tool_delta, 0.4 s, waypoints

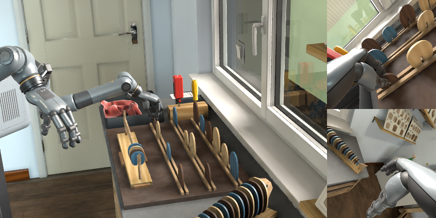R -304 519 1253, 0 100 0, 79 0 -61, 96, tips 17 -13 122, 29 106 123, 6 107 125, -18 107 121. L -87 845 2211, 10 99 4, -99 11 -14, 4, tips 17 -35 124, 24 -55 126, 6 -55 125, -13 -41 66. Base. Camera 1727, -2 34 94, 100 5 0

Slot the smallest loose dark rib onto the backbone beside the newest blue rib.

R500500500 L502497456500500502496t505460479i498523489m500516490r500500498 B500500500
